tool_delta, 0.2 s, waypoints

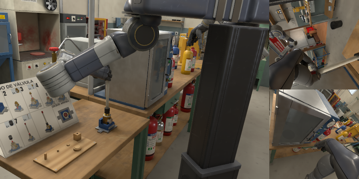R 366 142 1316, 0 100 0, -36 0 93, 96, tips 15 -12 123, 21 106 124, 4 106 125, -13 107 122, -28 104 102. L -110 311 1062, 35 47 81, -92 0 40, 3, tips 18 -30 124, 17 -53 126, 6 -45 63, -10 -43 56, -22 -42 51. Base. Camera 596, 2 32 95, 100 -8 0

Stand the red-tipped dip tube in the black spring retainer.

R500500500 L500500501500500500497t500498499i500503499r500500500l500500500
